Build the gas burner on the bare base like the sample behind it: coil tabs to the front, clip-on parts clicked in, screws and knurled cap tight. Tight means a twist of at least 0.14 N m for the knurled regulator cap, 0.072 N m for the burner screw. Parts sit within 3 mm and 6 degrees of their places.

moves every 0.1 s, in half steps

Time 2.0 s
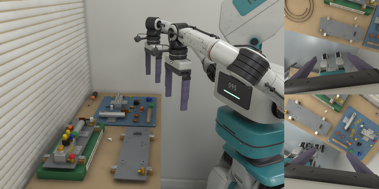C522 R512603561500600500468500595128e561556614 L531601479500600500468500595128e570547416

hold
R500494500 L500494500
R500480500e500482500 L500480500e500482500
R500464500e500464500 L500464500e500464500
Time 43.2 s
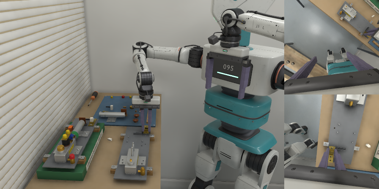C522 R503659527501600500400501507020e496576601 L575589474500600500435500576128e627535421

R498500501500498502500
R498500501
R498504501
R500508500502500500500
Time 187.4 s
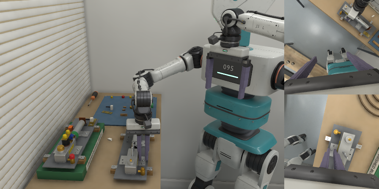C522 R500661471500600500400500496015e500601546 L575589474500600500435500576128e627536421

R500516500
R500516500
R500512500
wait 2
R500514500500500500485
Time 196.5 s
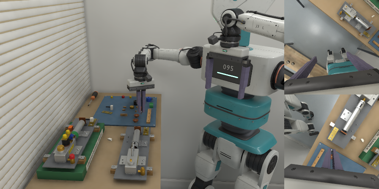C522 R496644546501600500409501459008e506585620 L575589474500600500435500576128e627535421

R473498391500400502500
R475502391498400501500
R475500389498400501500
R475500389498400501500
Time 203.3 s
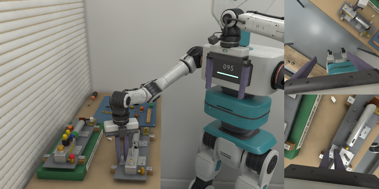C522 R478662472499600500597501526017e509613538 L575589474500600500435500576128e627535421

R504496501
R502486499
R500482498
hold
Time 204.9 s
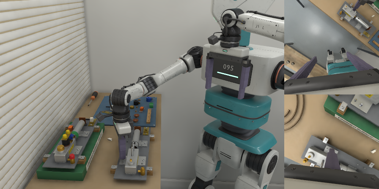C522 R479660472500600500461500592000e504606541 L575589474500600500435500576128e627535421

R500500500500388498500e490482506
R500502500500390498500
R498500500500390500500
R500500500500388500500
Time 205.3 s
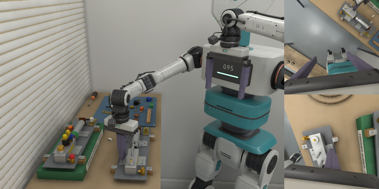C522 R479660472500600500406500533000e502603542 L575589474500600500435500576128e627535421

R500500500500388500500
R500500500500388500500
R500500500500390500500
R500500500500390500500e492482506
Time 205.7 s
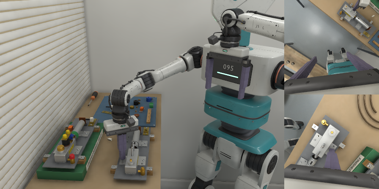C522 R479660472500600500412500453000e501601543 L575589474500600500435500576128e627535421

R500500500500388500500
R500500500500388500500
R500500500500388500500
R500498500500388500500
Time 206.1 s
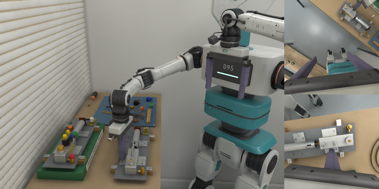C522 R479660472500600500476500403000e500598543 L575589474500600500435500576128e627535421

R500500500500390500500
R500502500500392500500
R500500500500398500500
R500502500500414500500
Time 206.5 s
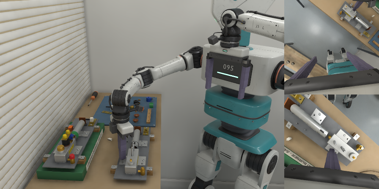C522 R479660472500600500553501415000e499597544 L575589474500600500435500576128e627535421

R500510500500454500500
R500516500500496500500
R500516500500540500500
R500516500500576498500e502506500
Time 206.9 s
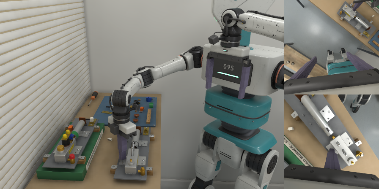C522 R479661472499600500560500420000e499597544 L575589474500600500435500576128e627535421

R500516500500600498500
R500516500500612500500
R500516500500618500500
R500516500500618500500
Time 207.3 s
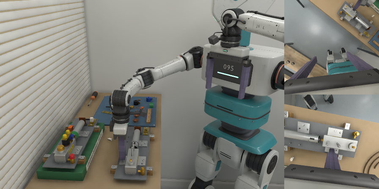C522 R479661472499600500486500401000e500598544 L575589474500600500435500576128e627536421

R500516500500618498500
R500516500500618500500
R500516500500620500500e504512499
R500516498500618500500
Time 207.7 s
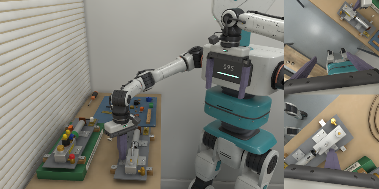C522 R479661472499600500416500446000e501601543 L575589474500600500435500576128e627535421

R500516498500618498500
R500516498500618500500
R500516498500618500500
R500516498498618500500
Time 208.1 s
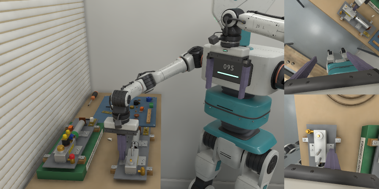C522 R479661472500600501404499529000e502603542 L575589474500600500435500576128e627535421

R500516498498618500500
R500516498500618500500e507514498
R499516498500620500500
R499516498498620500500
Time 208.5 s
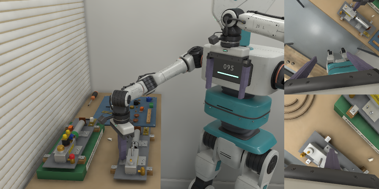C522 R479661472500600501461499592000e503606541 L575589474500600500435500576128e627535421

R499516498498618500500
R499516498500618500500
R499516498500618500500
R499516498498618500500
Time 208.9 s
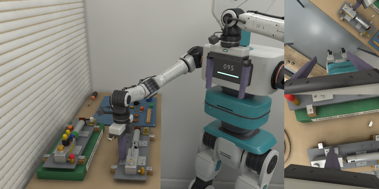C522 R479661472500600501544500590000e506609540 L575589474500600500435500576128e627535421

R499516498498618500500e511518498
R498516500500618500500
R498516500500608500500
R498516500500592500500
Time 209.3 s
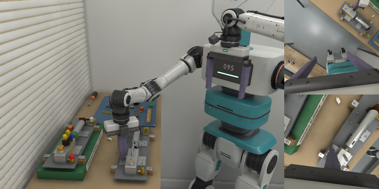C522 R479661472500600500596500527000e508612538 L575589474500600500435500576128e627535421

R498516500500556500500
R498516500500522500500
hold
hold
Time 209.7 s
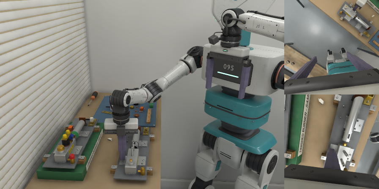C522 R479661472500600500600500503000e509613537 L575589474500600500435500576128e627535421

R498504500
R498496500500496500500
R498494500500464500500
R500496500500428500500
